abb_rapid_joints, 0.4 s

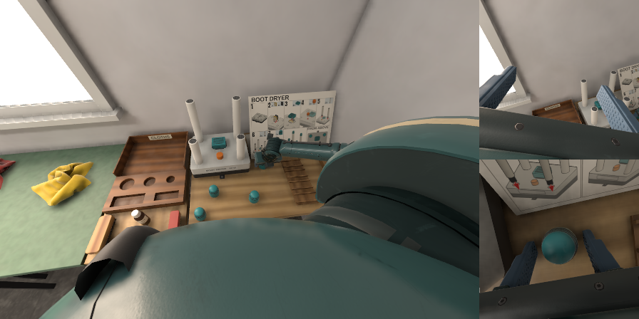R joints 21 58 -51 94 36 -58 -118, 445 -393 801, 34 -15 -93, -39 -92 1, 62. L joints 69 39 -12 133 -115 88 9, 424 144 1418, 80 -57 -18, -59 -71 -38, 110. Torso joints 495. Base. Head -32 50. Camera 95 -40 1418, 54 -33 -77, -52 -85 0
T_ROB_R: MoveAbsJ [20.9,58.2,-50.5,94.0,35.6,-57.8,-117.8], vmax, fine, tool0;
T_ROB_R: g_MoveTo 62.2;
T_ROB_L: MoveAbsJ [69.0,38.7,-12.0,133.1,-114.9,87.7,9.4], vmax, fine, tool0;
T_ROB_L: g_MoveTo 110.0;
Set_torso [495.0];
Set_base [0.0,0.0,0.0];
Set_head [-31.6,50.4];

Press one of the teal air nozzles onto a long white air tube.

T_ROB_R: MoveAbsJ [20.9,58.2,-50.6,93.8,35.4,-57.6,-117.8], vmax, fine, tool0;
T_ROB_R: g_MoveTo 33.3;
